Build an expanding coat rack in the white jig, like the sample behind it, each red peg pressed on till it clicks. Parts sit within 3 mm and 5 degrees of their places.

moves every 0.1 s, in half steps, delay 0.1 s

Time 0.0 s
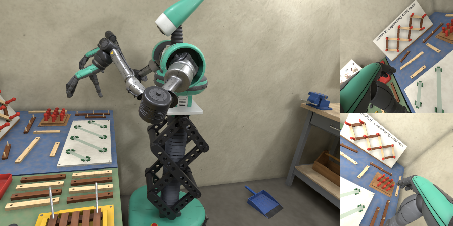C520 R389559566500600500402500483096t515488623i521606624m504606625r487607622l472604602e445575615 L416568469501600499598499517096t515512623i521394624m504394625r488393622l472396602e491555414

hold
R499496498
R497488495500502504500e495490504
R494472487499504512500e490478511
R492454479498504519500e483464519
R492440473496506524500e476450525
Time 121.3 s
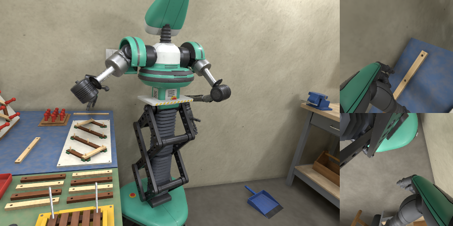C520 R557645589567528431487595527096t515488623i521606624m504606625r487607622l472604602e581575560 L377625589474595485501484401071t515512623i515394624m507457574r490460566l479461560e406570491

hold
Lt500491501i500504501
Lt500488502i500510502
Lt500488501i500511502
Lt500490498i500513498
Lt500490492i500512493
Lt500488486i500511488
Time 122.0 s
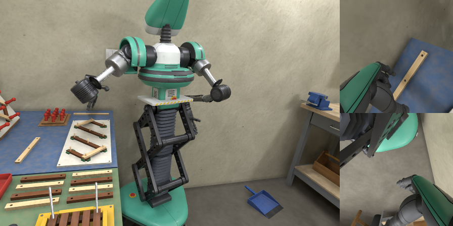C520 R557645589567528431487595527096t515488623i521606624m504606625r487607622l472604602e581575560 L377625589474595485501484401048t515497624i515410625m507457574r490460566l479461560e406570491

Lt501489484i501511484
Lt501490489i501510489
Lt501489494i501510494
Lt500499500i500499501r500500499
Lt500497499i500502499m500500497r500500497l500500498
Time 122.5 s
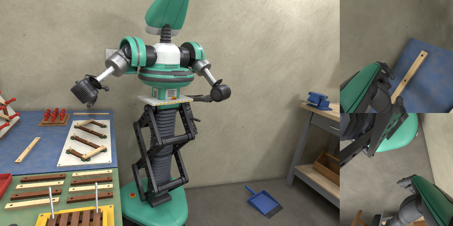C520 R557645589567528431487595527096t515488623i521606624m504606625r487607622l472604602e581575560 L377625589474595485501484401023t516480607i516427608m507457574r490460566l479461560e406570491

Li500504499m499500500r500500499l500500499
Lt501497499i501506499m500500501r500500501
Lt501497500m500500502l500500501
Lt500500499i500501500r500500501
Lt500498499i500502499m500500498r500500498l501500499
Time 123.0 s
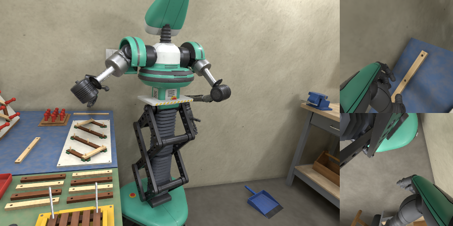C520 R557645589567528431487595527096t515488623i521606624m504606625r487607622l472604602e581575560 L377625589474595485501484401018t517477607i517431608m506457574r490460566l478461559e406570491

L498500501503496496500t500499500i500500499m500499500r500500499l501500500
L496502506509490491500t500499500i500502499m500500499
L494506512515482486500i500499501m500500501r500500501l500500501
L493508512518480482500
L493508512518478482500
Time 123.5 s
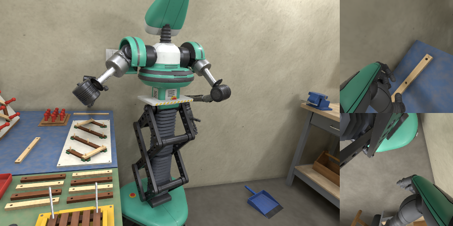C520 R557645589567528431487595527096t515488623i521606624m504606625r487607622l472604602e581575560 L377626591484598491510492401017t517476606i517431608m506457574r490460566l479461559e409573491

L493508512516478483500
L493512512515480484500
L494516512513482485500
L497516508509486487500
L497510504
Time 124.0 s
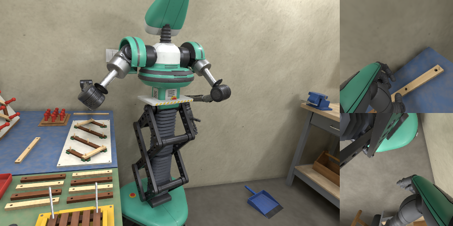C520 R557645589567528431487595527096t515488623i521606624m504606625r487607622l472604602e581575560 L376630595499600501527502404017t517476606i517431608m506457574r490460566l479461560e413578493

hold
L500500500
hold
L502506499
L503524501501506502500
L503540501499508503500
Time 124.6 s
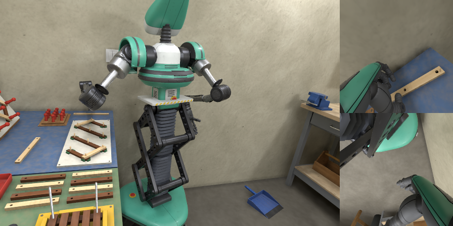C520 R557645589567528431487595527096t515488623i521606624m504606625r487607622l472604602e581575560 L376632595500600502526502403017t517476606i517431608m506457574r490460566l479461560e414579493

L501544502498506501500
L501540502500504500500
L501530502
L500520500
hold
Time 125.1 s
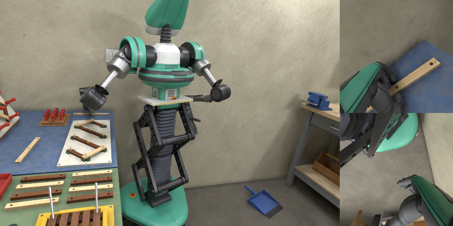C520 R557645589567528431487595527096t515488623i521606624m504606625r487607622l472604602e581575560 L376641595499600502522502403017t517476606i517431608m506457574r490460566l479461560e414580495

L500502500
hold
Lt501496501i501505500
hold
Li500506499
Lt500497500i500505500
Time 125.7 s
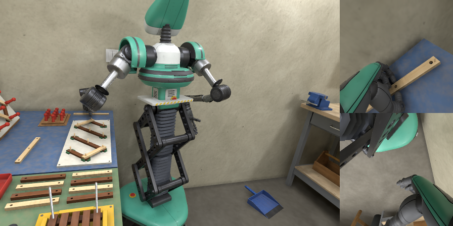C520 R557645589567528431487595527096t515488623i521606624m504606625r487607622l472604602e581575560 L376642595499600502522502403012t518473607i518435608m506457574r490460566l479461560e414581495

Li500505500
Lt500498499i501505500
Lt500501499i500501499
Lt500499498i500502498m500500499r500500499l500500499
L500498500t500498499m500500497r500500497l500500497
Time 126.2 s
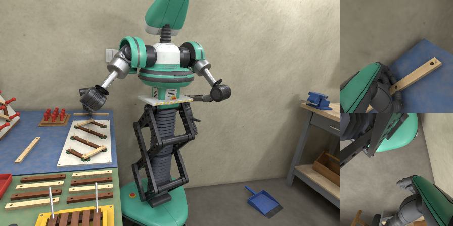C520 R557645589567528431487595527096t515488623i521606624m504606625r487607622l472604602e581575560 L376642595499600502522502403009t517472606i518439608m506457574r490460566l479461559e414581495

L500494500t500497499i500503499l501500497
L500488500t500498500m500500497r500500497
L500482500m500500497r500500497l501499498
L500478500m500500497
L500476500t500498499i501504499m500500497r500499498
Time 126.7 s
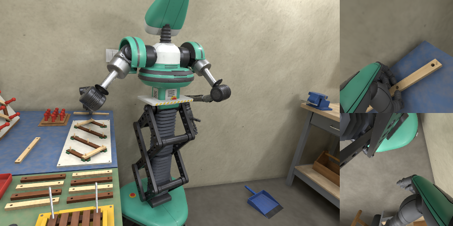C520 R557645589567528431487595527096t515488623i521606624m504606625r487607622l472604602e581575560 L376638595499600502522502403007t518470607i518439608m507456569r490460561l479460555e414580494

L500478500
Ll500499499
hold
hold
L504480489
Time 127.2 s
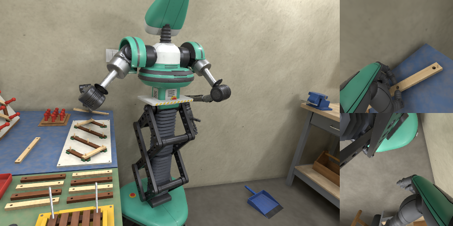C520 R557645589567528431487595527096t515488623i521606624m504606625r487607622l472604602e581575560 L376636595499600502522502403007t518470607i518439608m507456567r490459560l479459554e413579494

L508462474
L513450454
L515450439
L514458442
L512470455
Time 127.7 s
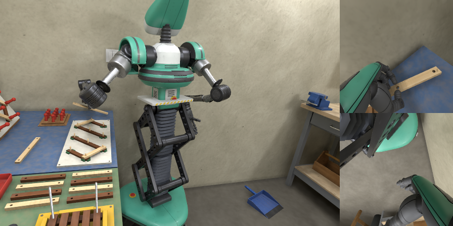C520 R557645589567528431487595527096t515488623i521606624m504606625r487607622l472604602e581575560 L379624584499600502522502403007t518470607i518439609m507456567r490459560l479459554e419572483

L506484475
hold
hold
hold
hold
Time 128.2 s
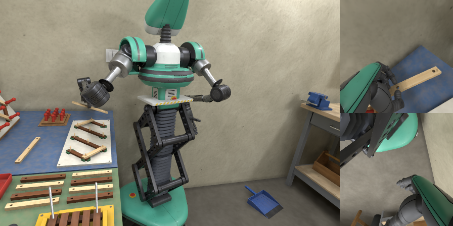C520 R557645589567528431487595527096t515488623i521606624m504606625r487607622l472604602e581575560 L380623581499600502522502403007t518470607i518439609m507456567r490459560l479459554e422570481

B495496506
B487489516
B479480527
B473474535
B470471540
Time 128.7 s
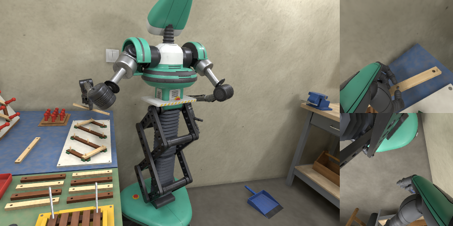C520 R565645591572528436485596526096t515488623i521606624m504606625r487607622l472604602e591575564 L389623570500600502529502404007t518470607i518439609m507456567r490459560l479459554e437570474

B469471541
B472474537
B478479530
B486486520
hold
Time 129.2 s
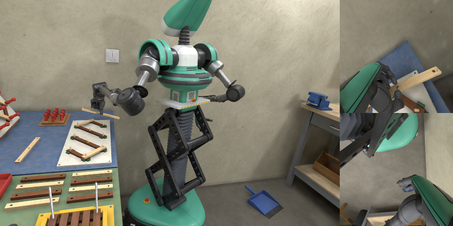C520 R579645595578529445482595524096t515488623i521606624m504606625r487607622l472604602e607575572 L407622554499600502540502408007t518470607i518439609m507456567r490459560l479459554e465570465

hold
hold
hold
hold
hold
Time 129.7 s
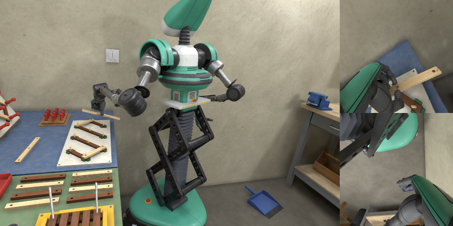C520 R579645596579528445482595524096t515488623i521606624m504606625r487607622l472604602e608575572 L406623554499600502540502408007t518470607i518439609m507456567r490459560l479459554e466570465

hold
hold
L495492485502492499500
L492486469503482496500
L488490452506474495500
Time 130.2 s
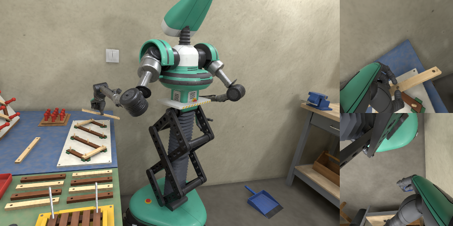C520 R579645596579528445482595524096t515488623i521606624m504606625r487607622l472604602e608575572 L405621551500600503545502411007t518470607i518439609m507456567r490459560l479459554e469570464

L487502444506470495500
L486510438507466492500
L483512437507466492500
L481510438505466493500
L482510440505466493500
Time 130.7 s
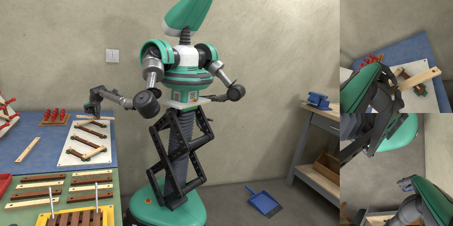C520 R579645596579528445482595524096t515488623i521606624m504606625r487607622l472604602e608575572 L401623537504599510569504428007t518470607i518439609m507456567r490459560l479459554e482572464

L484512439505466491500
L485514441505466491500
L487518451503472492500
L489520463502480495500
L495518480501490497500
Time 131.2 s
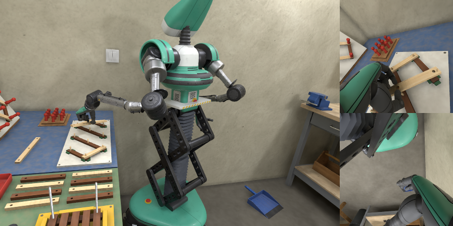C520 R579645596579528445482595524096t515488623i521606624m504606625r487607622l472604602e608575572 L398627523508599515586501448007t518470607i518439609m507456567r490459560l479459554e489573466

L499510494
L500504500
hold
hold
hold
L500502504507498497500
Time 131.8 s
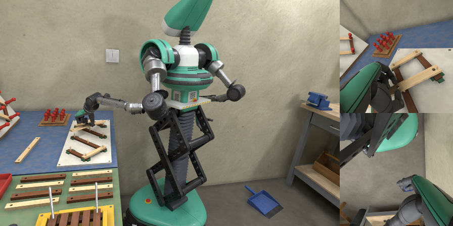C520 R579645596579528445482595524096t515488623i521606624m504606625r487607622l472604602e608575572 L398628523508598515586501450007t518470607i518439609m507456567r490459560l479459554e489573466

L502504508514498493500
L501504506513498494500
hold
L500500500502500499500
hold
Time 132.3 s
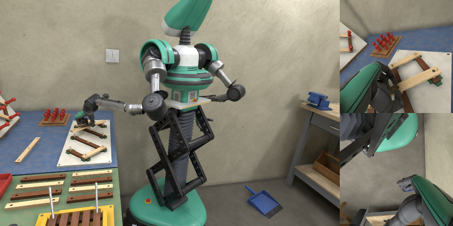C520 R579645596579528445482595524096t515488623i521606624m504606625r487607622l472604602e608575572 L398629524511597522587501451007t518470607i518439609m507456567r490459560l479459554e489574467

hold
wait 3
L503500501
hold
hold
hold
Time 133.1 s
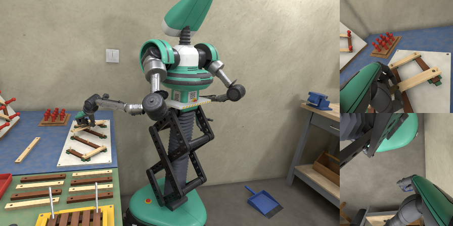C520 R579645596579528445482595524096t515488623i521606624m504606625r487607622l472604602e608575572 L398629524511597523587501451007t518470607i518439609m507456567r490459560l479459554e489574467

L500480500
L500462500
L500456500
L500462500e500500500
L498476501e500506504
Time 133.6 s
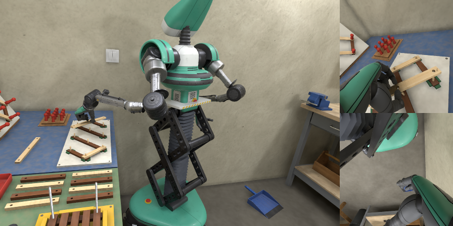C520 R579645596579528445482595524096t515488623i521606624m504606625r487607622l472604602e608575572 L398621524511597522587501451007t518470607i518439609m507456567r490459560l479459554e490573466

Le500506504
L500498500
hold
B500500499
B507506492
B518515478
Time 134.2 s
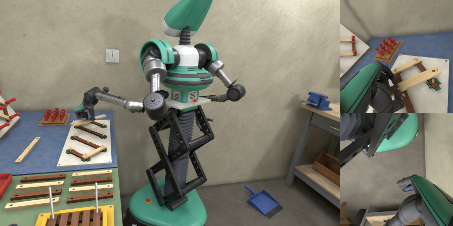C520 R579645595578529445482595524096t515488623i521606624m504606625r487607622l472604602e607575572 L398620525511597523587502450007t518470607i518439609m507456567r490459560l479459554e488574467

B531525465
B538530456
B540532454
B534528459
B524520471
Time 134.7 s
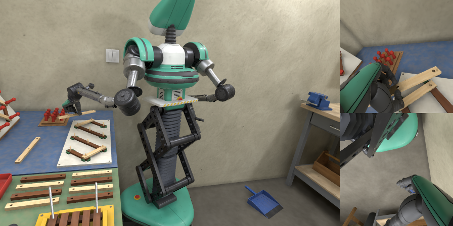C520 R559645590570528434487596526096t515488623i521606624m504606625r487607622l472604602e585575563 L369621547515597520579501438007t518470607i518439609m507456567r490459560l479459554e453574476

B511509486
hold
hold
hold
hold
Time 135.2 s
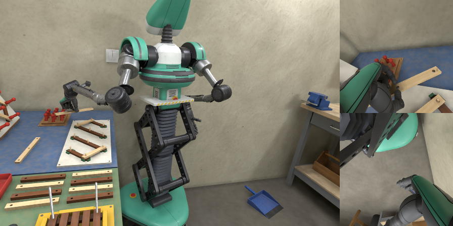C520 R558645590568529432486595527096t515488623i521606624m504606625r487607622l472604602e582575562 L368620550515597520577501436007t518470607i518439609m507456567r490459560l479459554e447574478

hold
hold
hold
hold
hold
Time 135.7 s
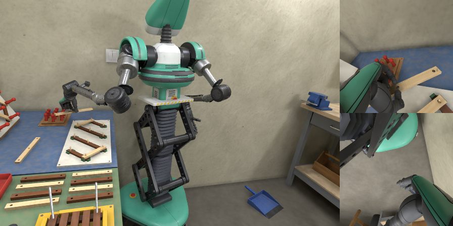C520 R558645590568528432487595527096t515488623i521606624m504606625r487607622l472604602e582575562 L367620550515597520577501436007t518470607i518439609m507456567r490459560l479459554e447574478

hold
L508492512499504503500
L521484525498510505500
L537496545497520508500
L547516562496528511500
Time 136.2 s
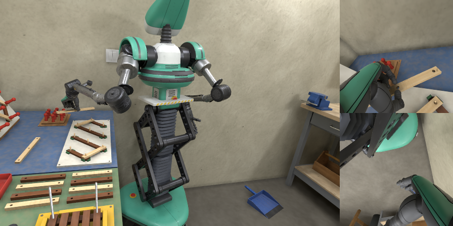C520 R558645590568528432487595527096t515488623i521606624m504606625r487607622l472604602e582575562 L371619555513597518572503431007t518470607i518439609m507456567r490459560l479459554e447573477

L544528574494532512500
L536530580493532512500
L526530583493532512500
L518530584494532512500
L509530584494534512500
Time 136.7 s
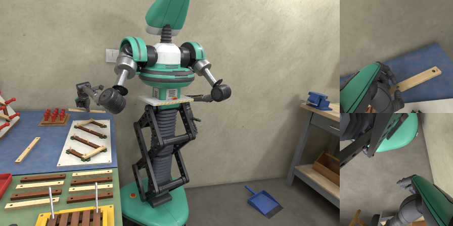C520 R558645590568528432487595527096t515488623i521606624m504606625r487607622l472604602e582575562 L379627575507599509549505413007t518470607i518439609m507456567r490459560l479459554e437577482

L501530586494534510500
L489530585494532510500
L482528579494528510500
L482528560495520507500
L487526537497512504500
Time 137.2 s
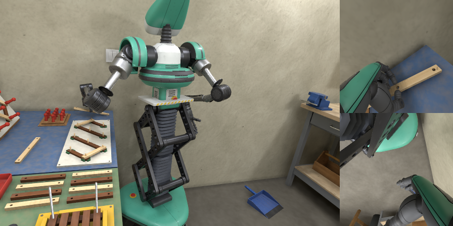C520 R557645590568528432487595527096t515488623i521606624m504606625r487607622l472604602e582575562 L377635594500600502525502403007t518470607i518439609m507456567r490459560l479459554e417582494

L494518516501506502500
hold
L500500500500500500500
hold
hold
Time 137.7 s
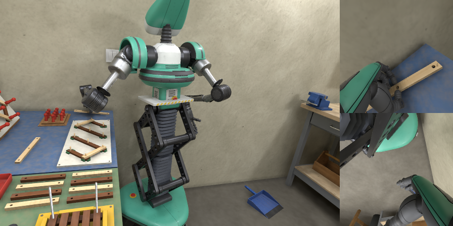C520 R558645590568528432487595527096t515488623i521606624m504606625r487607622l472604602e582575562 L376637596500600502522502402007t518470607i518439609m507456567r490459560l479459554e415582496

hold
hold
L500502500
L500506500
L500508500
L500508500
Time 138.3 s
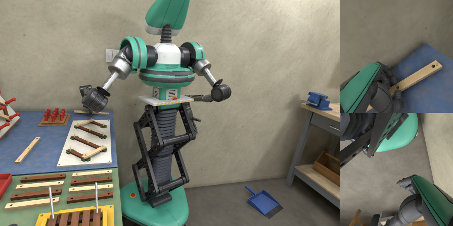C520 R558645590568528432487595527096t515488623i521606624m504606625r487607622l472604602e582575562 L376638596500600502522502403007t518470607i518439609m507456567r490459560l479459554e415583496

L500510500
L500510500
L501510502
L500508500
L500500500
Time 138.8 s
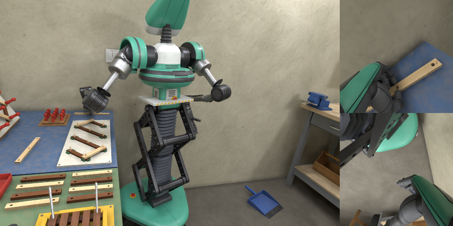C520 R558645590568528432487595527096t515488623i521606624m504606625r487607622l472604602e582575562 L376640597500600502522502403007t518470606i518439608m507456567r490459560l479459554e416583497

hold
hold
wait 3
Lt500499499i500504497r500499499
Li500502499
Lt500501500i501500500r500501500
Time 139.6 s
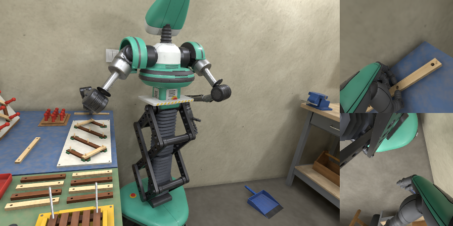C520 R558645590568528432487595527096t515488623i521606624m504606625r487607622l472604602e582575562 L376640597500600502522502403007t518470607i518439608m507456567r490458560l479459554e416583497

Li500499500r500501501
Lt500502500i500498500
Lt500503500i500497500
Lt499506500i499492500m500500503r500500502l500500502
Lt499504500m500500505
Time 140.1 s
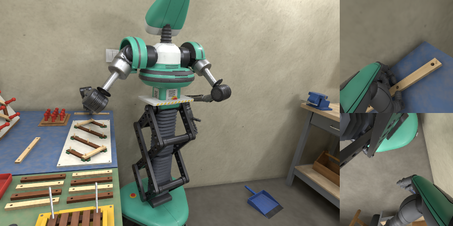C520 R558645590568528432487595527096t515488623i521606624m504606625r487607622l472604602e582575562 L376640597500600502522502403012t518473607i518435608m507457568r491459561l479459555e416583497

Lm500500505l500500503
Lm500500504r500500502
hold
L500496500r500500502l500501501
L500490500r499500502
L500480500l500501501
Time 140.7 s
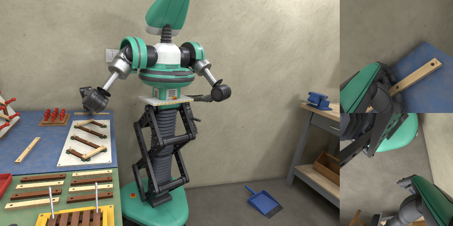C520 R558645590568528432487595527096t515488623i521606624m504606625r487607622l472604602e582575562 L376640597500600502522502403017t517476607i517430608m506457574r491460564l478460558e416583497

L500468500r500500502
L502472499r500500501l500500501
L502486499
Ll501501501
hold
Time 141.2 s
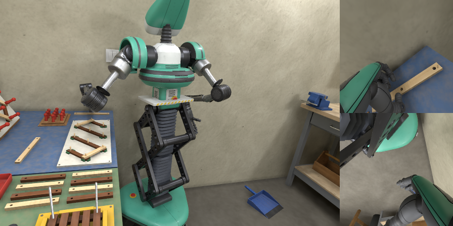C520 R558645590568528432487595527096t515488623i521606624m504606625r487607622l472604602e582575562 L376635597500600502522502403017t517476607i517430608m506457574r490460566l478460559e415582496

hold
L499492498
L497478495
L498476492
L499486494
L498496496
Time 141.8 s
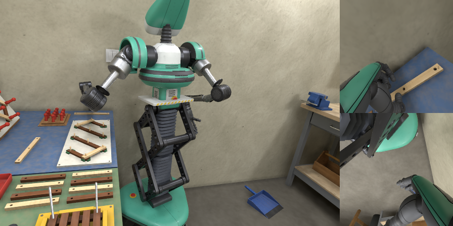C520 R558645590568528432487595527096t515488623i521606624m504606625r487607622l472604602e582575562 L376631595500600502522502403017t517476607i517430608m506457574r490460566l479461560e414580494

hold
hold
L500504500
L502518504
L503534507
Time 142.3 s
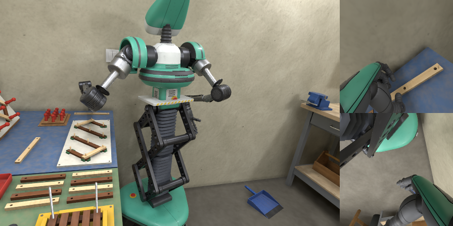C520 R558645590568528432487595527096t515488623i521606624m504606625r487607622l472604602e582575562 L376632595500600502522502403017t517476607i517430608m506457574r490460566l479461560e414581495

L503540507
L500538504
L501530502
L500522500
L500512500
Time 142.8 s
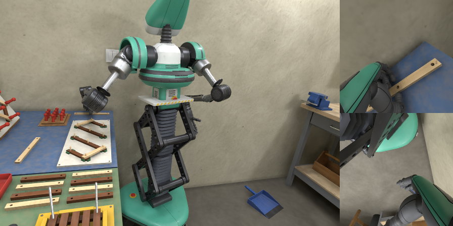C520 R558645590568528432487595527096t515488623i521606624m504606625r487607622l472604602e582575562 L376641596500600502522502403017t517476607i517430608m506457574r490460566l479461560e416583497

L500504500
hold
Lt500497500i500503500
Lt500495500i500505500
L500500500500502500500i500505500
Li501505500
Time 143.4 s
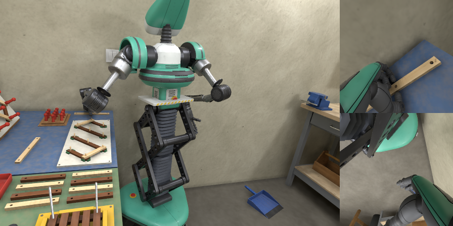C520 R558645590568528432487595527096t515488623i521606624m504606625r487607622l472604602e582575562 L376642596500600502522502403012t517473607i517434608m507457574r490460566l479461560e416583497

Li501505500
Lt501499500i501505500
Lt501498500i500501500
Lt500500499i500502499r500500499l500500499
Lt500499498i500502498m500500497r500500497l500500498
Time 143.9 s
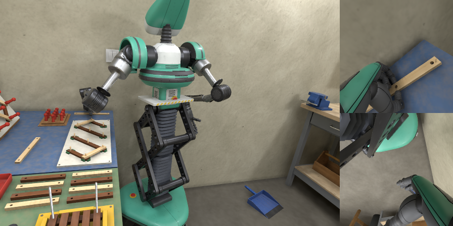C520 R558645590568528432487595527096t515488623i521606624m504606625r487607622l472604602e582575562 L376642596500600502521502402008t518471607i518438608m507457574r490460566l479461560e415583497

L500496500t500498498i500504498l500500497
L500490500t500497499m500500497r500500497
L500482500m500500497r500500497l501499498
L500478500m500500497l501499498
L500476500r500499498l500499498
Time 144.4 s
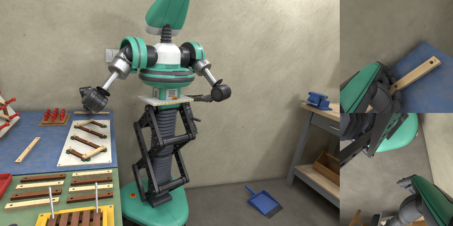C520 R558645590568528432487595527096t515488623i521606624m504606625r487607622l472604602e582575562 L376639596500600502521502402007t518470606i518438608m507457569r490460562l479460556e415582496

L500476500
hold
L500494500
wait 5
L498500501
hold
hold
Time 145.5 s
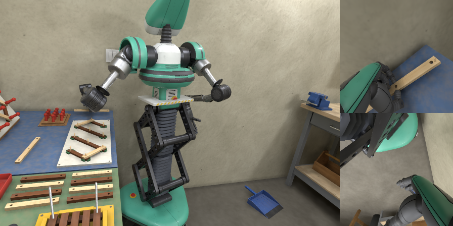C520 R558645590568528432487595527096t515488623i521606624m504606625r487607622l472604602e582575562 L376636596500600502521502402007t518469606i518438608m507457568r490459561l478460555e414581496

hold
L504480489
L508460474
L513450454
L515450439
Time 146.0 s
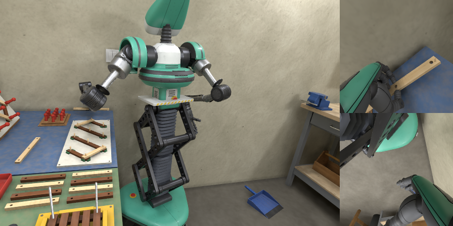C520 R558645590568528432487595527096t515488623i521606624m504606625r487607622l472604602e582575562 L377629592500600502521502402007t518469606i518438608m507457568r490459561l478460555e416578491

L514458442
L512468455
L506484475
hold
L500500500
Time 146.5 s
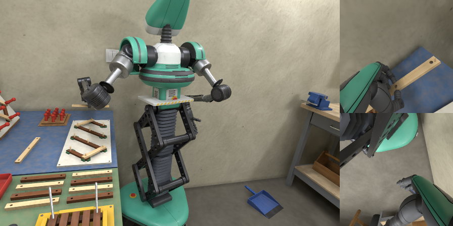C520 R558645590568528432487595527096t515488623i521606624m504606625r487607622l472604602e582575562 L380622582500600502521502402007t518469606i518438608m507457568r490459561l478460555e422573483

hold
hold
B495496506
B487488517
B478480528
B472475535
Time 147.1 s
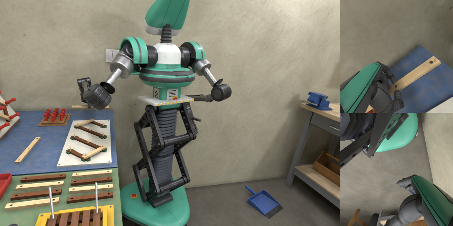C520 R560645591570528435486596526096t515488623i521606624m504606625r487607622l472604602e588575564 L382623578501600501524501403007t518469606i518438608m507457568r490459561l478460555e431573479

B468472539
B469472539
B473476535
B480482527
B488490515
